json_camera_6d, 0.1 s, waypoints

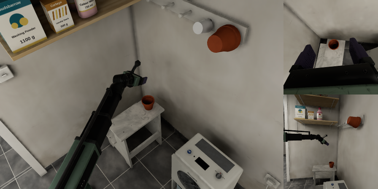R -20 -101 1369, 48 -17 86, 83 41 -38, 83. Base. Camera 1878, -9 -67 -74
{"arm": {"position": [-0.020, -0.101, 1.369], "rotation": [0.293, -0.896, -0.333, 0.829, 0.411, -0.379], "gripper": 0.083}, "base": [0.000, 0.000, 0.000]}

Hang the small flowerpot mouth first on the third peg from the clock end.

{"arm": {"position": [-0.019, -0.093, 1.378], "rotation": [0.293, -0.898, -0.329, 0.830, 0.409, -0.378], "gripper": 0.083}, "base": [0.001, 0.000, 0.000]}
